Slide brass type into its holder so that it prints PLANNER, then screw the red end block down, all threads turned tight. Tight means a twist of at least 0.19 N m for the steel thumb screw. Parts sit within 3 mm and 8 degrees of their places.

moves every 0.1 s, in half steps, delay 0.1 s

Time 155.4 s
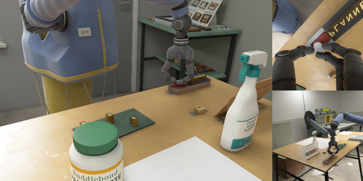C525 R551604499504600503597497476011t500479659i515521661m485504658e471490425

R500496502500492500500t500501500i500498499
R500494502500480498500t500499500i500501500m500501500
R500492502497464496500t500498500i500502500m500503500e494488501
R498494502497438496500t500496500i500504500m500504500e495480507
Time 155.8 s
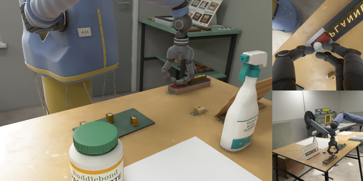C525 R551603499504600503599496483011t500479659i515521661m485504658e471490425

R499496504497414496500t500494500i500506500m500509501
R499498506497406494500t500495499i500508499m500518501
R501498504495404495500i500505499m500516501e495478507
R501498504495402495500t500500499i500500499
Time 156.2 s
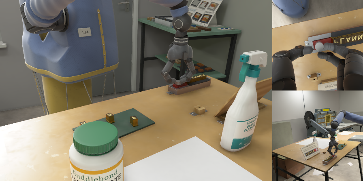C525 R551603499505600504592494539024t500474659i515527661m485513659e470486427

R501498506495402495500i500496500e496476511
R501498506495404495500
R501498504495404493500e496478509
R503498504495402493500
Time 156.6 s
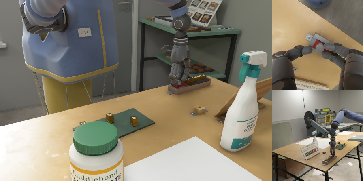C525 R551603500506600504543494590029t500473658i515526660m485524660e469480430

R501498506495402493500m500501500e496476511
R502498508495400493500
R504496507495400493500e497474517
R503498506493402495500e500474518
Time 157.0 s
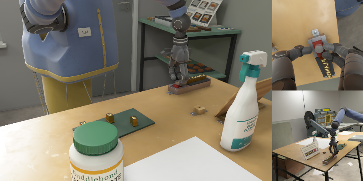C525 R552603500507600505471498596029t500474658i515525660m485525660e469474432

R501498504493402495500
R501498506493400493500e500474518
R501498504493398493500
R501496506493398493500e500470522
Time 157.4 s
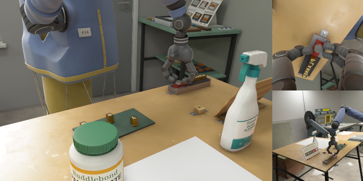C525 R552603501507600505414504552029t500474658i515525660m485525660e469468437

R499498506493400495500
R499498506493400493500
R499498504493400493500e498474523
R499496504493398493500
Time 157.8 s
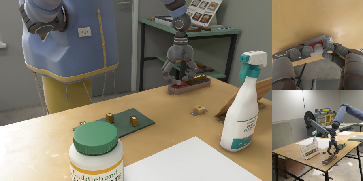C525 R552603502507600505403508479029t500474658i515525660m485525660e469462442

R497498507493400495500e499470529
R497500505493398495500
R497498505493398495500
R496498503493398493500e499474527
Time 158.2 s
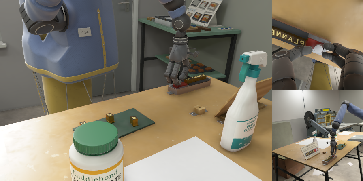C525 R552603502507600505444508417029t500474658i515525660m485525660e469455449

R496498503493400493500
R496498503493400495500e500474531
R498500502493400495500
R498502502493402495500e504478530
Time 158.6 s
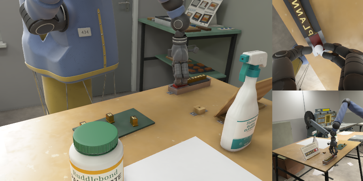C525 R551603502507600505516503401029t500474658i515525660m485525660e469448456

R498502500495420495500
R498502500497442496500
R498502500498470498500
hold
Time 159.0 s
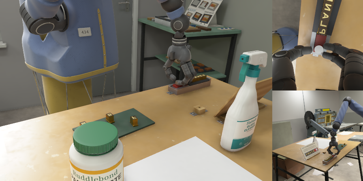C525 R551604502507600505569499428029t500474658i515525660m485525660e469444461

R501498504
hold
Rt500503500i500497500m500497500
R501498504500502500500t500505500i500495500m500495500
R501498504500504500500i500495500
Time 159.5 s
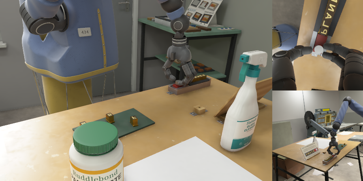C525 R551604502507600505572498431028t500474658i515525660m485525660e469444461

Rt500503500i500495500m500495500
R498498502500504500500t500502500i500501500m500495500
R498498502502516502500t500502500i500501500m500500501e501504496
R499498504502532502500t500503500m500501500
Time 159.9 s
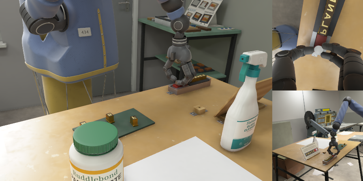C525 R551604502507600505570498429020t500479658i515521660m485520660e469444461

R501498504503560504500t500499500i500498499m500498499
R503498504505586505500t500502498i500495498m500495497
R503498504507598505500t500505496i500492497m500492496e501532463
R503498504507600505500t500507496m500492496
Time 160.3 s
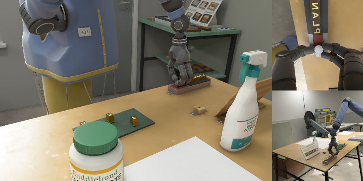C525 R551604502507600505535502406019t500479658i515521660m485520660e469447457

R503498504507600505500m500492497
R503498504507600507500e504532467
R503498504507600507500
R502498502505600507500
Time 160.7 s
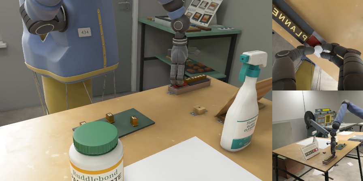C525 R552604502507600505462508408017t500480658i515520660m485519660e469454450

R502498502507600505500e502534469
R502498502507602505500
R502498502507600505500
R502500500507600507500e503534473
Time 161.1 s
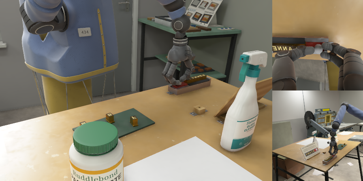C525 R552604502508600505409509459017t500480658i515520659m485519661e469460444

R502500500507600507500
R502498500507600507500
R500498498507600505500e499534474
R500500498507602505500
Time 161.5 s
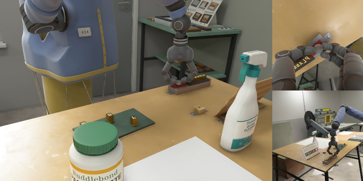C525 R552604501507600505405505532017t500480657i515520660m485519661e469467438

R498500498507600507500e500532478
R498498498507600507500
R498498500507598507500t500505498m500491495
R498498500507598505500e500534478
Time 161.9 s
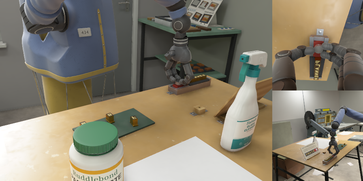C525 R552604501507600505452499588017t500481657i515520660m485520661e469473434

R496498501507596505500
R496498501507596505500e500530482
R496498503507596507500
R496498503507596507500e501530484
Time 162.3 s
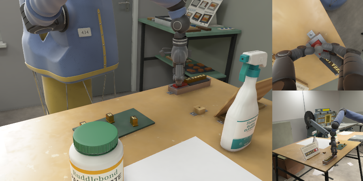C525 R551604501508600505523494597017t500481657i515521661m485520661e469479429

R496498503507598507500
R497498505507598505500e499530484
R499498504507596505500t500504499i500493496m500490493
R499498504507596505500e501528485
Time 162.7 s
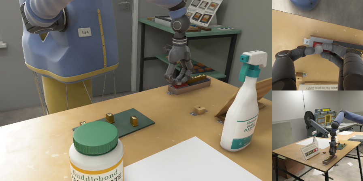C525 R551604501507600505581492558017t500481657i515521661m485520661e469485427

R499498504507596505500
R499498504507578505500e500522490
R498498502505558503500
R498498502502532502500
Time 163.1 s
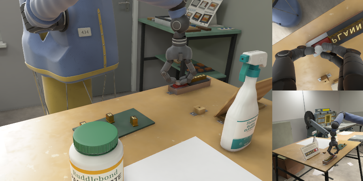C525 R551604502507600505600493495017t500481657i515520661m485520660e470490425

hold
R498498502500502500500
hold
hold
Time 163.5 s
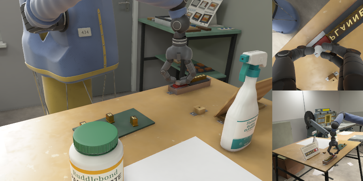C525 R551604502507600505598494480017t500480657i515520661m485520660e470491424

R498498502500496498500t500504499i500494497m500492496
R498496502500492498500t500502500i500498499m500497499
R498496502498478498500t500499500i500501500m500501500
R498496500497462496500t500498500i500502500m500502500
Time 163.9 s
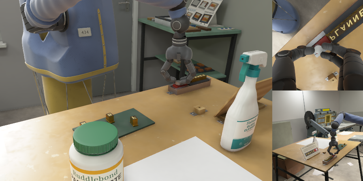C525 R551604502507600505598494482017t500481657i515520661m485520660e470491424

R500496500495436495500t500496500i500503500m500504500e494484503
R500496500495416495500t500495500i500504500m500505500
R500498502493404495500e498476511
R502500502493404495500t500497501
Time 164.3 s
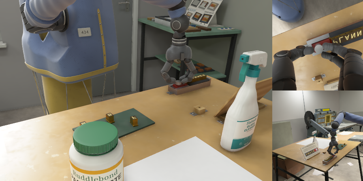C525 R551604501507600505596492525023t500477657i515523661m485523661e469488425

R502498502493402493500i500501499e498476513
R502498502493404493500
R502496500493404493500e496476511
R502498502493402495500
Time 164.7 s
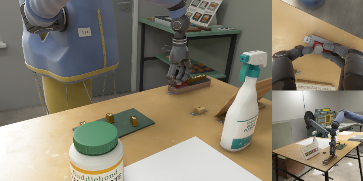C525 R551604501507600505556492583029t500474658i515525660m485525661e469482428

R503498504493404495500e501476514
R503498504493404495500
R503498504493402493500t500499500e499474515
R501500504493404493500
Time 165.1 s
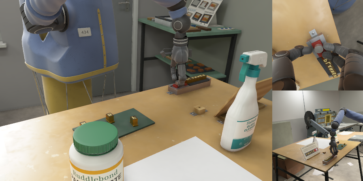C525 R552604501507600505487496599029t500474658i515525660m485525661e469476431

R501496504493404493500e500474518
R501498504493402495500
R503496506493400495500e500472520
R501498504493400493500
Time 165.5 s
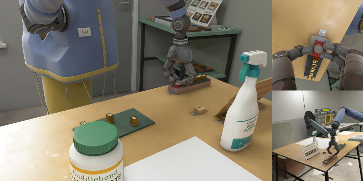C525 R552604501507600505424502565029t500473658i515525660m485525661e469470435

R501498506493400493500e498472521
R499498506493400493500
R499498506493398495500e501472524
R499498504493400495500
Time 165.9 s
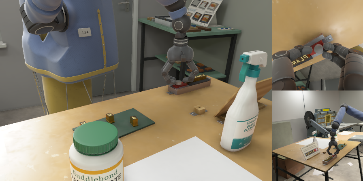C525 R552604502508600505400508496030t500473658i515525660m485525661e469464441

R499498504493398493500e501472524
R497498505493398493500
R497498505493398493500e499472529
R497498505493398495500
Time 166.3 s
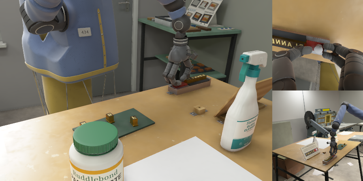C525 R552604502507600505430508429030t500473658i515525660m485525661e469457447

R496498503493398495500
R497498505493400493500e499474529
R496498503493400493500
R496496503493400495500
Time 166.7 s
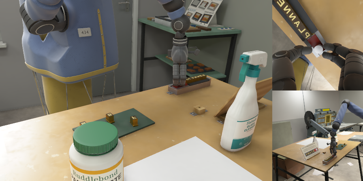C525 R552604502507600505498505400030t500473658i515525660m485525661e469451453

R496500501493400495500e502478530
R498500500495416495500
R500500502497442496500
R500500502498468498500
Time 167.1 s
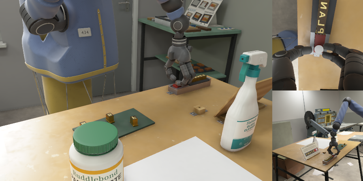C525 R551604502507600505563499423030t500473658i515525660m485525661e469445460

R500498502
hold
hold
R498498502500502500500t500503500i500498500m500497499
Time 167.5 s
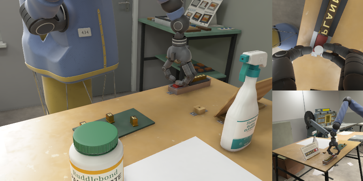C525 R551604502507600505574498432030t500473658i515525660m485525661e469445461

R500498502500504500500t500505500i500495500m500494499
Rm500495500
R501498504500504500500t500504500i500495500m500495500
R499498504500516502500i500495500m500495500
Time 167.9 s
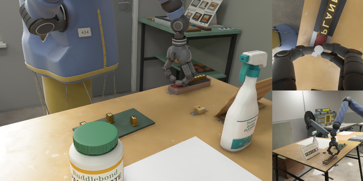C525 R551604502507600505572498431022t500477658i515522660m485521660e469445461

R499498504502536502500t500502500i500501500m500499500e504510489
R501498504505564503500t500499499i500499499m500498499
R501498504507588505500t500502498i500496498m500496498
R503500504507600507500t500505497i500493497m500493496e503532465
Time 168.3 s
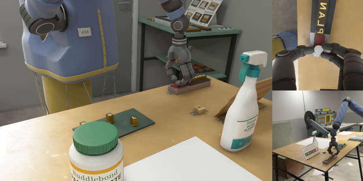C525 R551604502508600505552500415020t500479659i515521660m485521661e469446459

R503498504505600507500t500506497i500493497m500492496
R501498506505602507500t500507497i500493498
R501498504507602505500m500492497e501534465
R503498504507602505500
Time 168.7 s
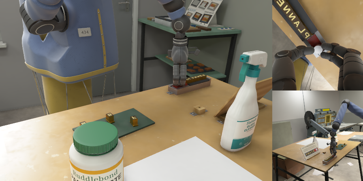C525 R552604502507600505480506402017t500479657i515519660m485519660e469453451

R503500504507602505500i500493497
R502500502507602507500m500492496e504536469
R502500502507600507500
R502500502507600507500
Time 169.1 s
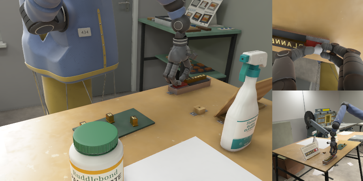C525 R552604502507600505418509443017t500480658i515519660m485519661e469459445

R502500502507602505500e502536471
R502500500507602505500
R502500500507600507500e501534475
R502500500507602507500
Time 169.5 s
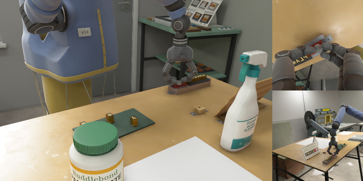C525 R552604501508600505401507515017t500480658i515519660m485519661e469466439

R500500500507600507500
R500500498507598505500e499534474
R500500498507596505500
R498500500507598507500e500530480
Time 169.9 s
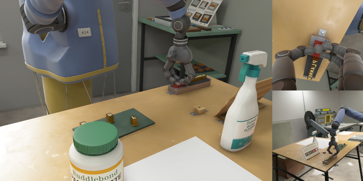C525 R552604501507600505437501578017t500480657i515520660m485519661e469472434

R498500500507596507500
R498500500507596505500
R496498501507596505500e500532482
R496498503507598507500
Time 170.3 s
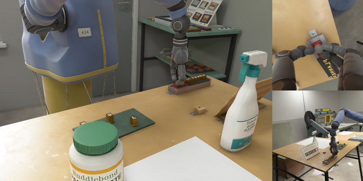C525 R552604501507600505504495600017t500481656i515520660m485520661e469479430

R496498503507598507500t500504499m500490494e501530484
R498498502507598505500
R498498502507598505500e501530485
R498498502507596505500
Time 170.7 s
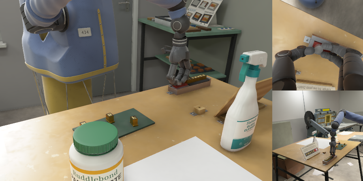C525 R551604501507600505569492572017t500481656i515520661m485520661e469484427

R499498504507596505500e501530485
R499498504507594505500
R499498504507580505500e500522490
R498498502505558503500
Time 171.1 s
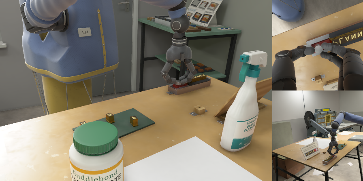C525 R551604502507600504599492509017t500480657i515520661m485520661e470490425

R498498502502532502500
hold
hold
Rt500504499m500492496
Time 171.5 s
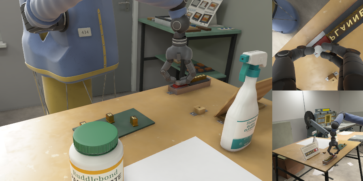C525 R551604502507600505598494480017t500480657i515519661m485519661e471492424

R498498500500492500500t500502499i500497498m500497498
R498496500500478498500t500499500i500501500m500501500
R498496500497462496500t500498500i500502500m500502500
R498496500495436495500t500496500i500503500m500504500e495482505
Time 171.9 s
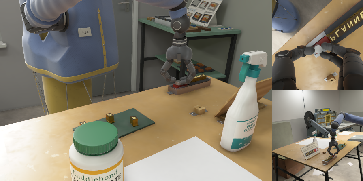C525 R551604502507600505599494487017t500480657i515520661m485520661e470491424

R500496502493416495500t500495500i500504500m500505500
R500498502493406495500t500496501i500504500m500505500e495476507
R502500502493402495500t500497501i500503499m500503499
R502498500493402493500i500501499m500501499e496478509
